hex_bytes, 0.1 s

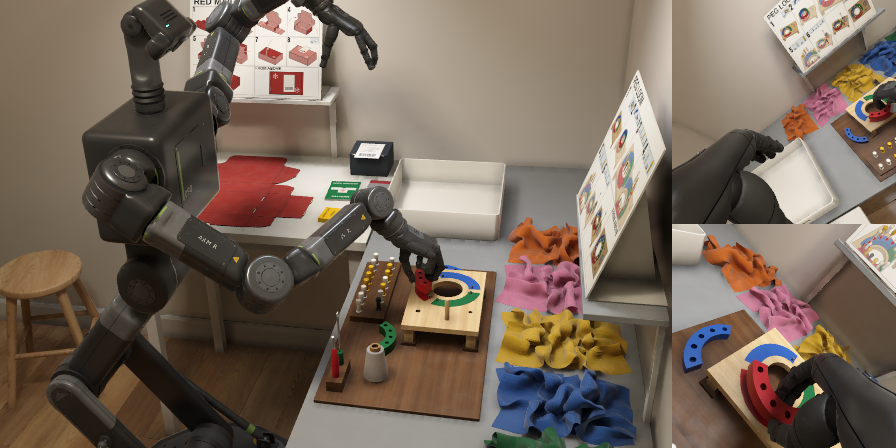R 143 944 1552, 0 100 0, 100 0 5, 18, tips 15 30 124, 23 63 125, 6 63 125, -10 43 56, -22 41 51. L 0 558 1903, 0 100 0, -97 0 23, 96, tips 15 12 123, 21 -106 124, 4 -106 125, -13 -107 122, -28 -104 102. Base. Camera 1039, -2 46 89, 100 5 0

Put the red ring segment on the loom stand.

7FC81881F7FC80E801F5B800800800800800800800800800800800800800800800800800800800800800000800800800800800800800800800800800800800800800800800800
